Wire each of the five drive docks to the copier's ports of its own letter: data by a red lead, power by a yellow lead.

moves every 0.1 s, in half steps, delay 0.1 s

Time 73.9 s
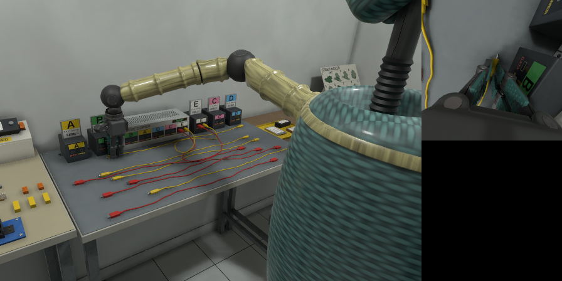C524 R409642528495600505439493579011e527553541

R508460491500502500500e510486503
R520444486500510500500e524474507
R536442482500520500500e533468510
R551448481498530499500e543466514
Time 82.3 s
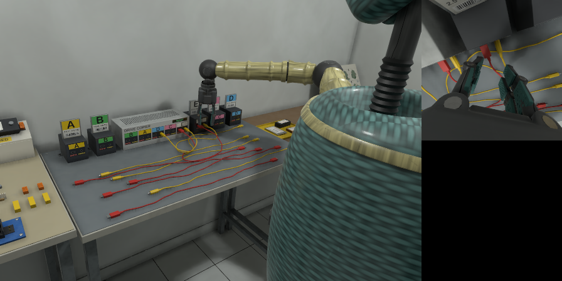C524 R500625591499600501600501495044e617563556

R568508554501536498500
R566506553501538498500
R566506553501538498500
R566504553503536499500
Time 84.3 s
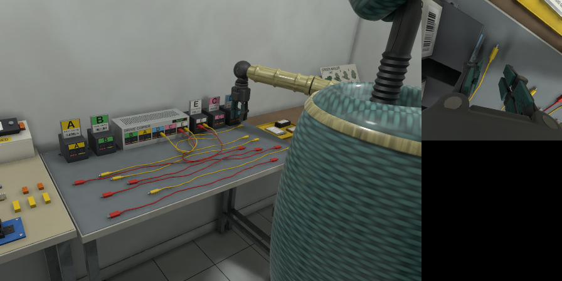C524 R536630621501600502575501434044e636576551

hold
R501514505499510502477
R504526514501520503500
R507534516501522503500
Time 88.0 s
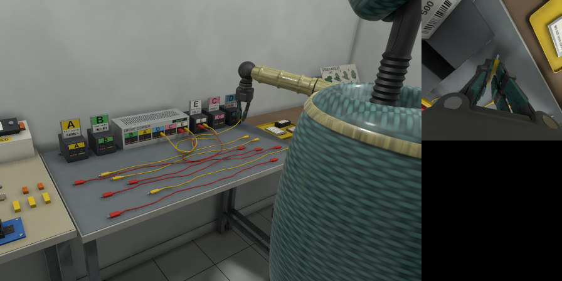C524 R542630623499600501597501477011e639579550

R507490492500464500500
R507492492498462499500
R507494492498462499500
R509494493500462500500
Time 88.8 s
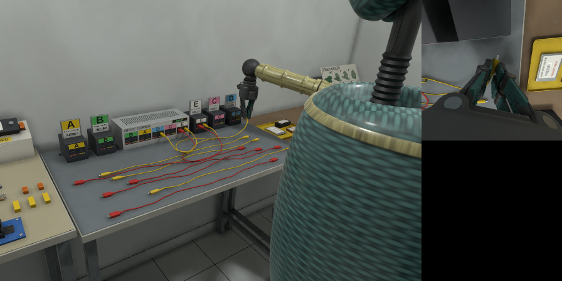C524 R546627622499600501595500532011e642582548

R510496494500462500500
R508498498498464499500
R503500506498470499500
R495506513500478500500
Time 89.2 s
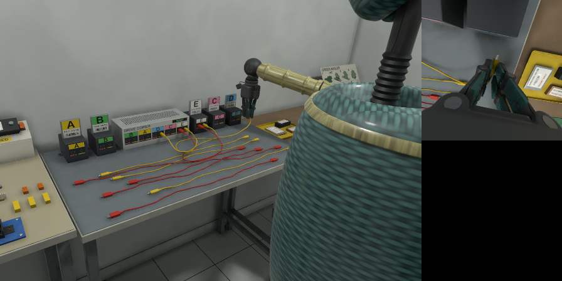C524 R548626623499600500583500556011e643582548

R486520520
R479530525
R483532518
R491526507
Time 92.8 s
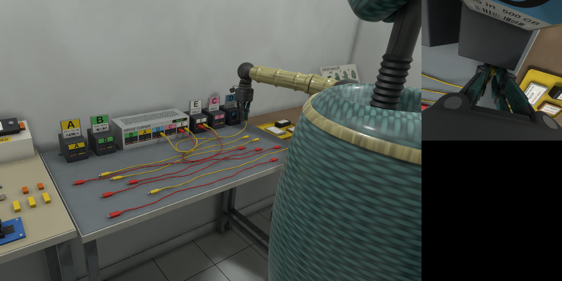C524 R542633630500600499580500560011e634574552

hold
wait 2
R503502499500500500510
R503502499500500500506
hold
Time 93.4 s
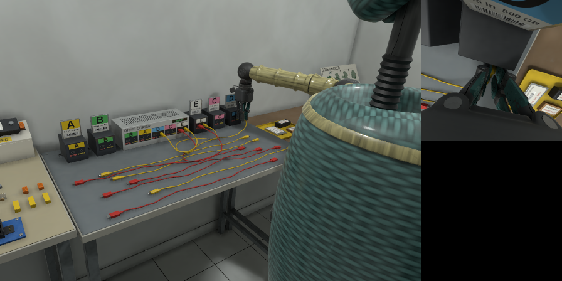C524 R542633631500600499580500560015e634575552

R499500497
hold
R500488496
R501472494501502498500
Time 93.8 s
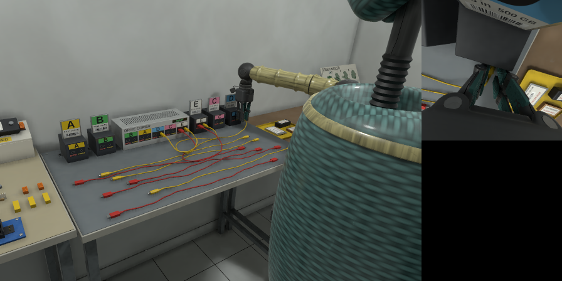C524 R543634631500600499580501560018e634575551

R502458485
R500454472502502501526
R497466461502506501500
R495482458501516498500
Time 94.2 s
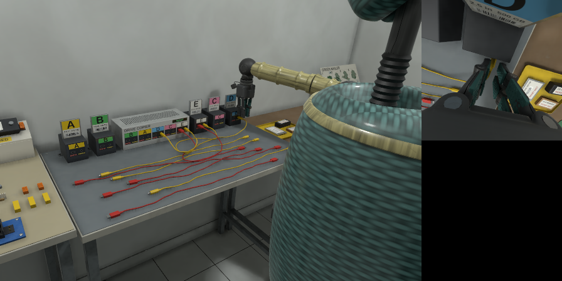C524 R544626628500600500581500559025e637577550

R489492459498526499500
R491498460498532499500
R494500462500534500500
R498502464500536500500
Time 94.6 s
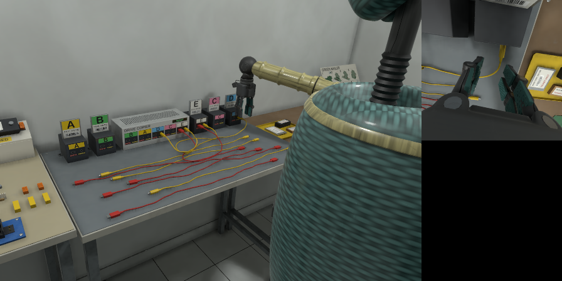C524 R542625621500600500591500541044e640579549

R499504467498536499500
R498506468498536499500
R495506469500536500500
R496506467500536500500
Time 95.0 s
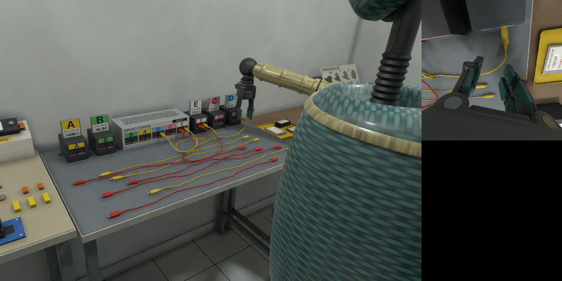C524 R542626614500600500599500515044e643582548

R496506467500536500500
R496508467500536500500
R497508470497536501500
R497508470497536501500
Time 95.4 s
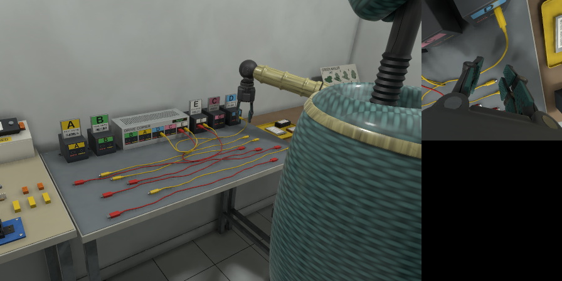C524 R542627608500600501599500487044e645585547

R497508470500536500500
R498508468500536500500
R498508468500536500500
R497508470500536500500
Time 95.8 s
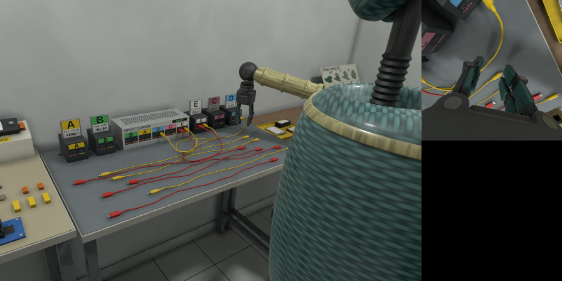C524 R541628601500600500592500460044e647587545

R498508471498536499500
R498508471498536499500
R498510471500536500500
R497510470500536500500
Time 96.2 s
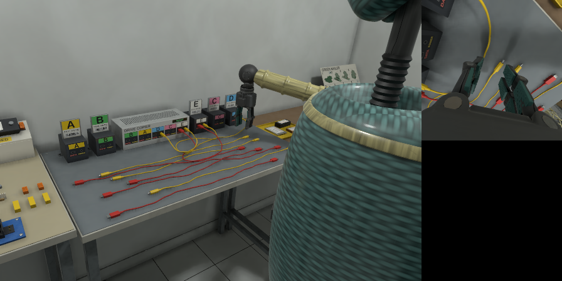C524 R541629595500600500577500437044e649588544

R498508471500532500500
R499506474500526500500
R499506481500518500500
hold
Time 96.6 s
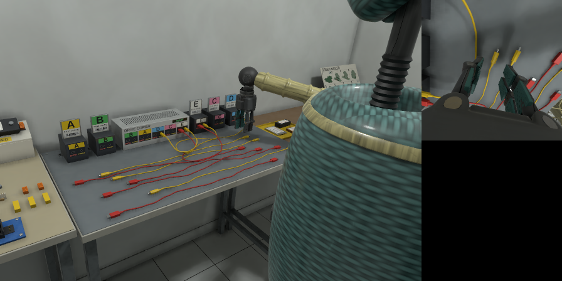C524 R540631589500600501561500421044e650590543

hold
hold
hold
hold
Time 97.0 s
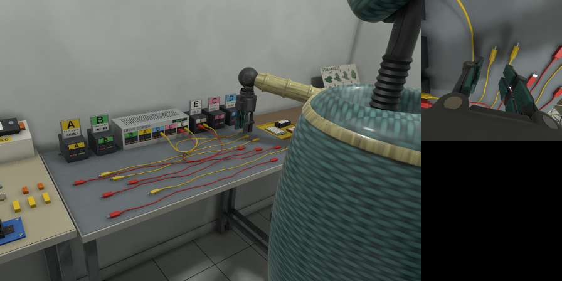C524 R540631588501600500560500420044e650590543

hold
R502502504
R501502505
hold
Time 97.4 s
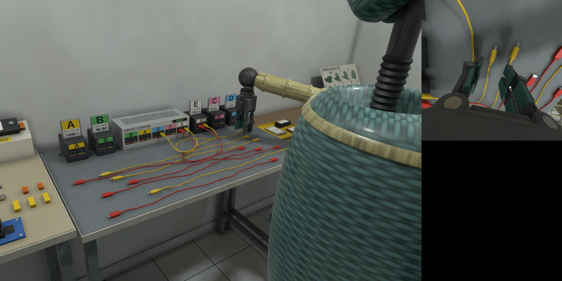C524 R541631589500600500560500420044e650590543

R500500500
hold
hold
R502516504500502500477
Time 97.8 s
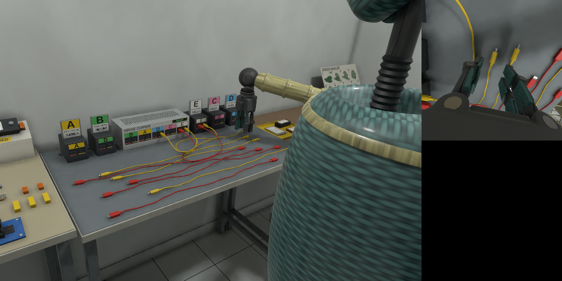C524 R541631590500600500560500420044e650590543

R508534510500504500500
R509544508
R505544503
R501536498
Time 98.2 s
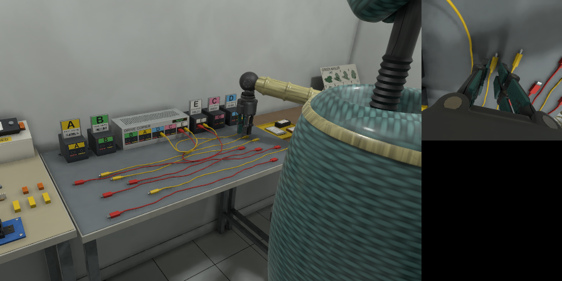C524 R542639592500600500559500419021e651591543

R499524497
R499512497
R500506496500500500479
hold
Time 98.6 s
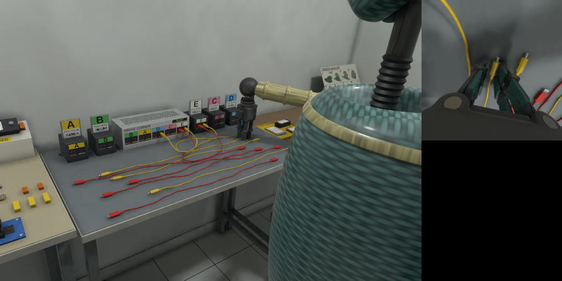C524 R542643592500600500559500419021e652591542

hold
hold
hold
hold
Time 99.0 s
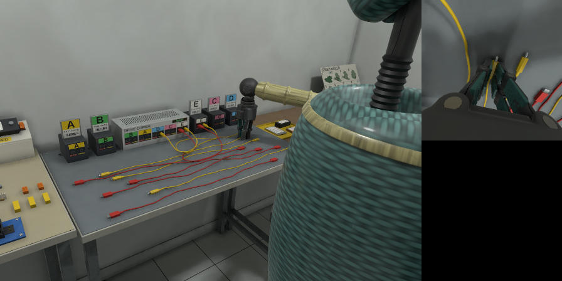C524 R542643592500600500558500419011e652592542

R501484498
R498464496
R490444485500492500500
R479436469500484500500
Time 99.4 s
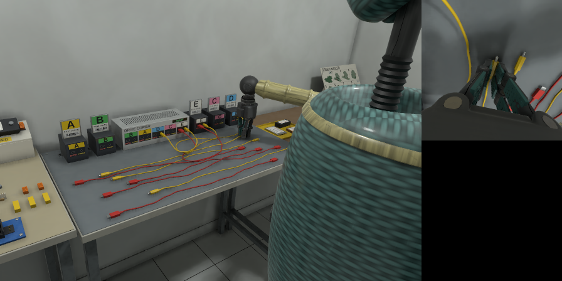C524 R542638591500600500559500419011e651591543

R462442443500474500500
R447454420500468500500
R439466406498464499500
R437470403498464499500
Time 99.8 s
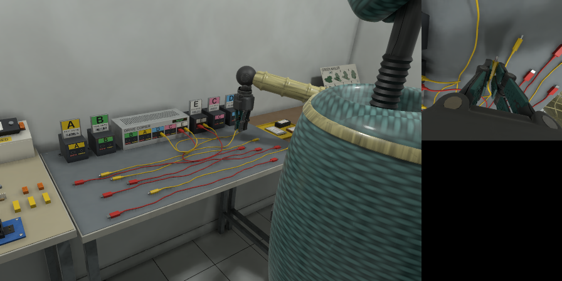C524 R534627579500600501574501433011e646586546

R437474403500464500500
R436476404499464502500
R437476405497464501500
R438476408497464501500
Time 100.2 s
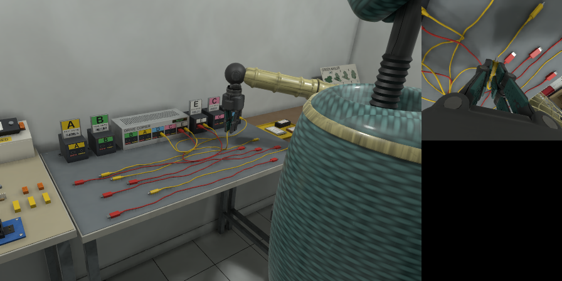C524 R520621558500600501590500455011e637576551

R435480413497464501500
R432482418497462501500
R421488428497462501500
R414494440499464502500
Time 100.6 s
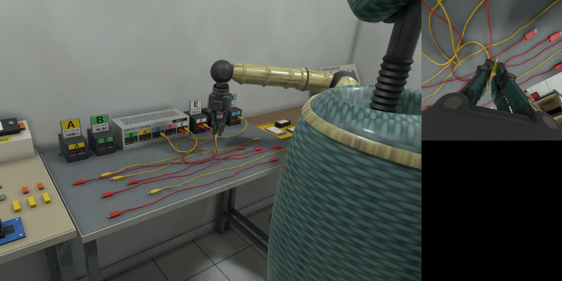C524 R505616538501600501598499482011e621562555

R407500457499464502500
R399504466497464501500
R390508475499464502500
R387512487499464502500
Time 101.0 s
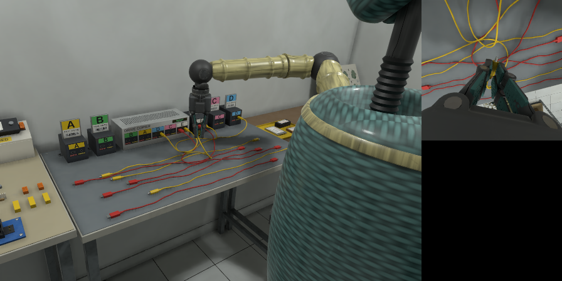C524 R485616529501600500600499509011e597547556

R386518500499464502500
R389522516500464504500e392480490
R389524523500462504500e399494490
R393524525501464503500e403500487
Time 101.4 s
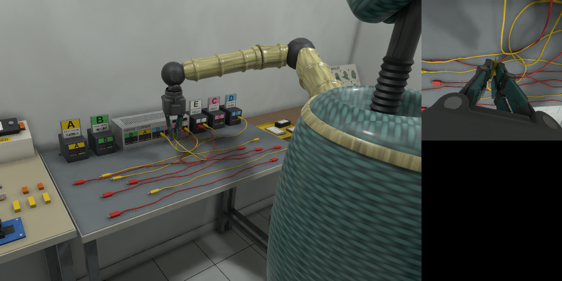C524 R461620530501600499593499536011e573541554

R395524524501466503500e399502482
R400524525501468503500e409506481
R416522529501478503500e422510482
R432522532502488501500e439512485
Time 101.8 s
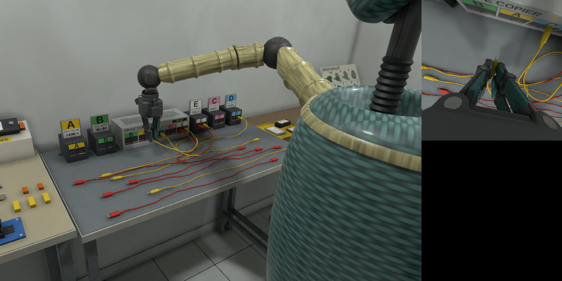C524 R439625535501600499582500557011e553542550

R453526533
R469532533
R483532525
R493526512
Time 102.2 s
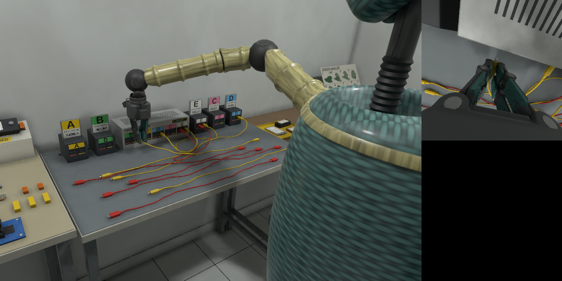C524 R430631541501600499580499560011e546545548

R498516503
hold
hold
R500498500
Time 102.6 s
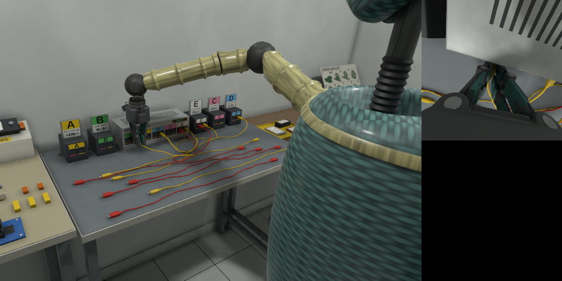C524 R429634542501600500580500560011e545546548

hold
R498496499
R499494497
hold
hold
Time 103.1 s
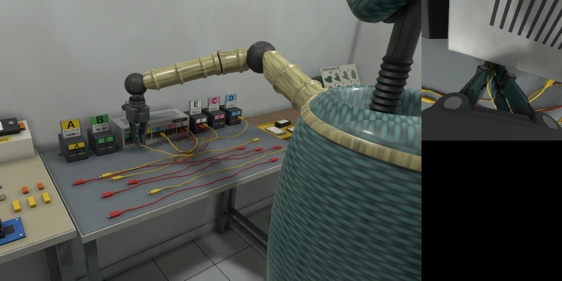C524 R429634542501600500580500560011e545545548

hold
R499500502
R496500502
R495500504
R495498504
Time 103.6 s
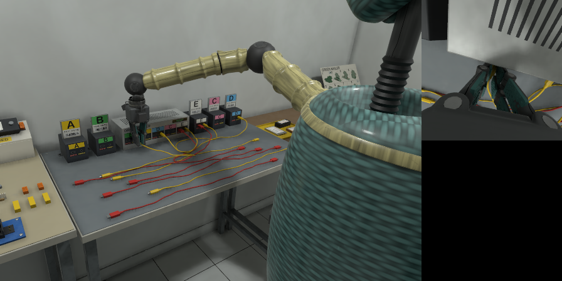C524 R429634543501600500580500560011e545546548

R494498506
R493498508
R492498509
R490500513
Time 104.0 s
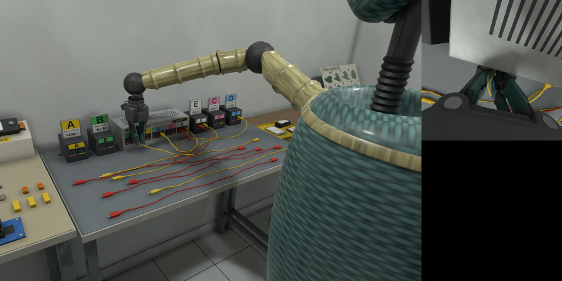C524 R428634544501600499580500560011e543546548

R492500514e502508501
R491500516
R489500519
R490500517
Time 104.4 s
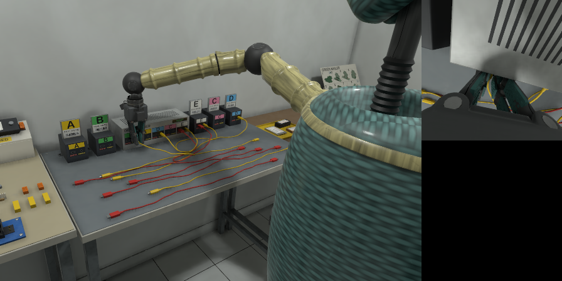C524 R427634545501600499580500560011e543547548

R500500500500500500500
hold
hold
hold
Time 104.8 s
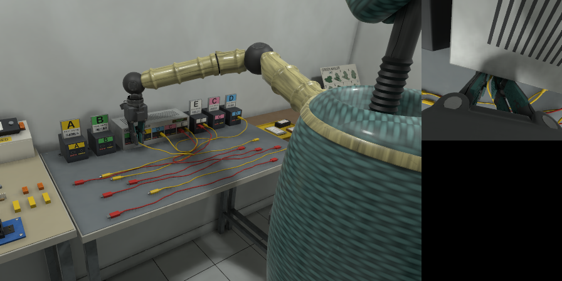C524 R427634545500600499580500560011e543547548

hold
hold
R502500501502500501510
R502500501502500501506
hold
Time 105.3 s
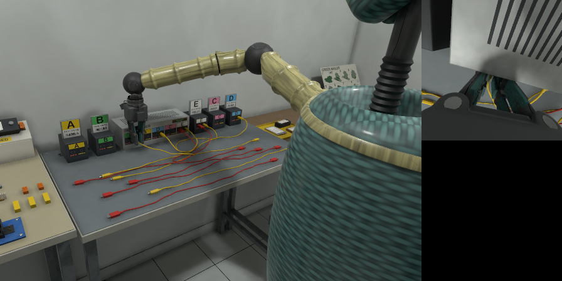C524 R427634545500600500580500560021e544547548

hold
R499494497
R499478497
R501464491
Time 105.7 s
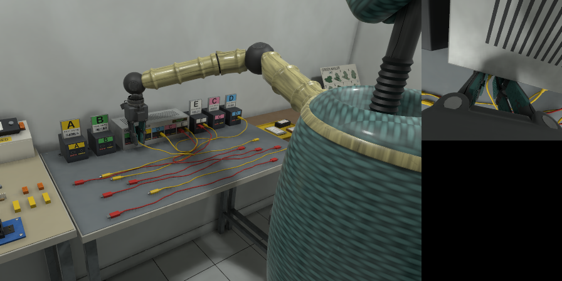C524 R427633545500600500580500560017e544546548

R499458478
R494466466500498500527e496486495
R491480460500488500500e491494495
R491492460500478500500e489500496
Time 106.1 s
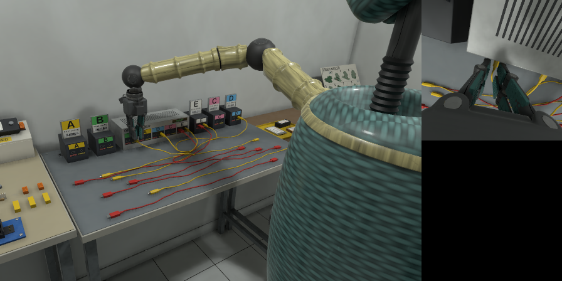C524 R426625540500600500579500561025e544543547

R492496463500468500500
R492498463500464500500
R492500463500464500500
R492502463500464500500
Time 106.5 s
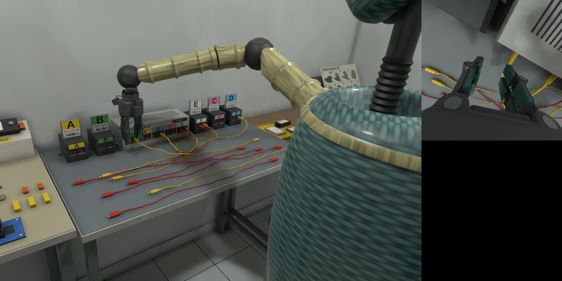C524 R424625532500600500562500578044e541542546

R492504463500462500500e488508497
R492504463500462500500
R492506463500464500500
R492504463500464500500
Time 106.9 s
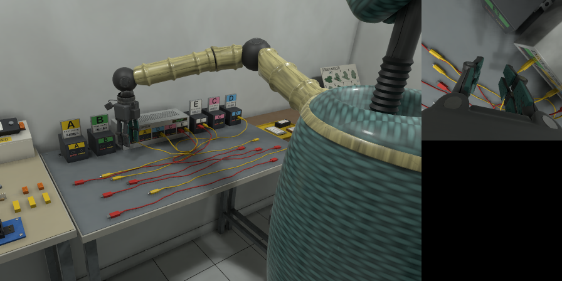C524 R423626524500600500538500593044e538543545

R492504463500462500500
R492504463500462500500e489506496
R492506463500464500500e486512496
R492506463500464500500
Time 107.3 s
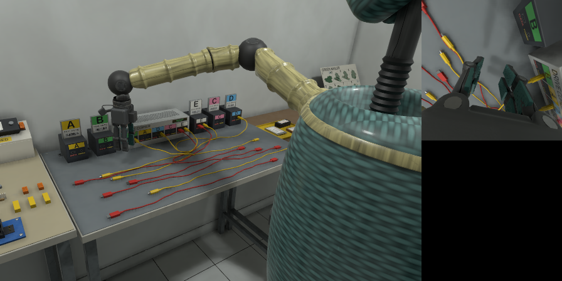C524 R421627516500600500510500599044e535544543

R492504463499464502500
R493504464499464502500
R493506464500462500500
R492506463500462500500e479510492
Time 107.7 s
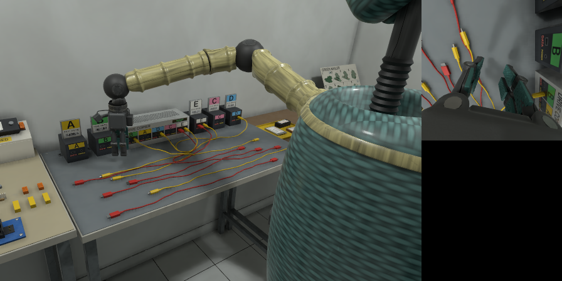C524 R419628508499600500483500598044e531544542

R490506462500464500500
R491506464500464500500
R492504465500464500500
R493506464498466499500
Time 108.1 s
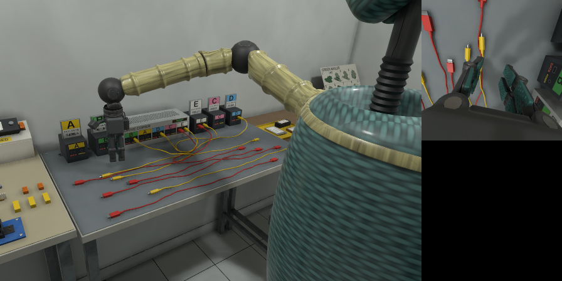C524 R417630500499600500456499590044e527545540

R492506465498472499500e485510494
R495504474500480500500
R496502486
R499498495499498502500
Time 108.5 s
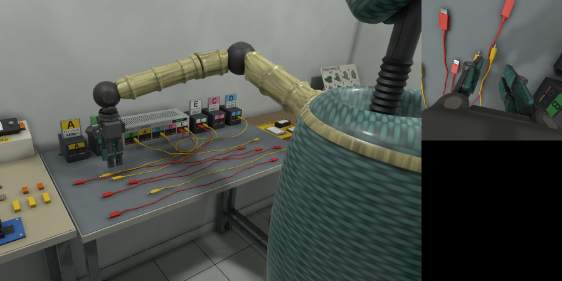C524 R416631494500600500440500580044e525546539

hold
hold
R493514496501498498475
R487530490501496498500
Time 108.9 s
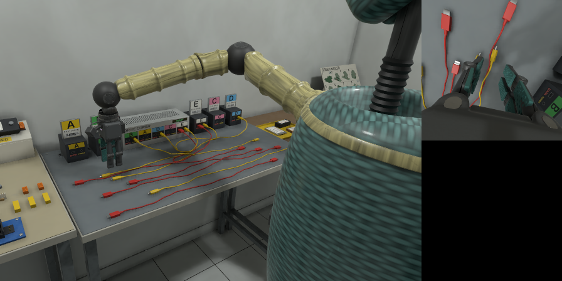C524 R416631494499600499440500580044e524547538

R490542489
R496542495e489520498
R500532500e496520502
R500522500e501512503
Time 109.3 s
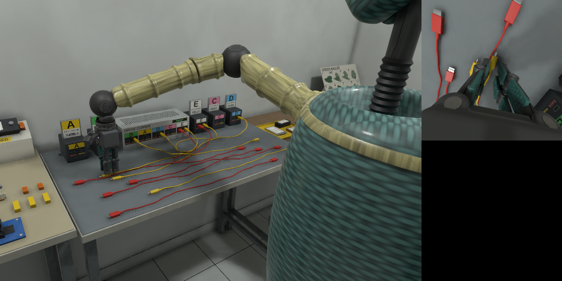C524 R414640492500600500438500579019e521550537

R499512497e497510501
Re500502500
hold
R500500500500500500481
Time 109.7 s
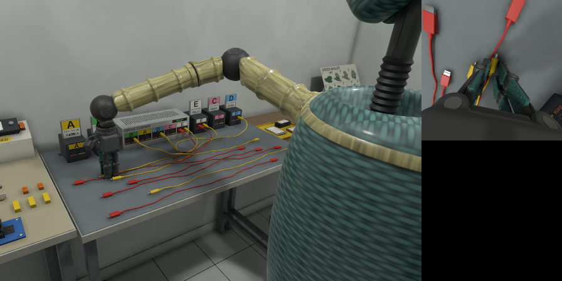C524 R414642492500600500438500579019e521551537

hold
hold
hold
hold
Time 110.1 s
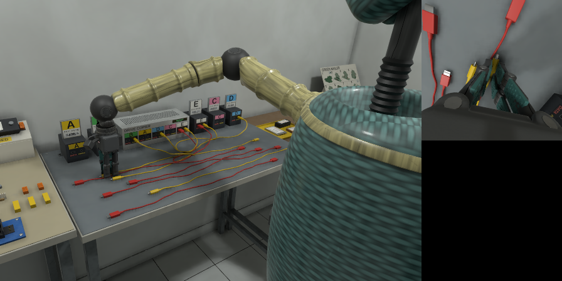C524 R414642492500600499438500579011e521551537

hold
hold
hold
R501500498
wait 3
R501484498
R500468500
R501460503500504500500
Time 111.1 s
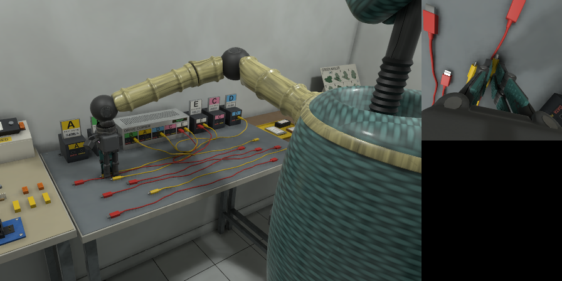C524 R414640492500600499438500579011e521549537

R500464504500510500500e508488502
R499474509500522500500e510490503
R500482512500532500500e506490501
R499484513500536500500e506490501
